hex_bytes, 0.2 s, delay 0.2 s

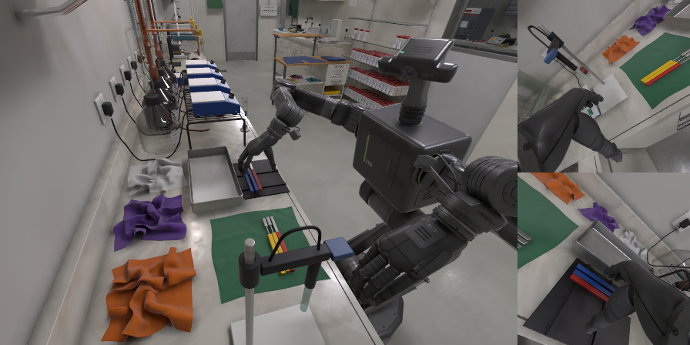R 11 495 722, 0 100 0, -96 0 -27, 96, tips 15 -10 124, 21 103 125, 4 104 125, -13 104 122, -28 103 103. L 231 392 252, 0 100 0, 96 0 26, 96, tips 15 12 123, 21 -106 124, 4 -106 125, -13 -107 122, -28 -104 102. Base. Camera 547, 1 57 82, 100 -2 0

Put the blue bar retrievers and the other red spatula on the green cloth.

7FC803838800800800005800800800800800800800800800800800800800800800800800800800800800000800800800800800800800800800800800800800800800800800800
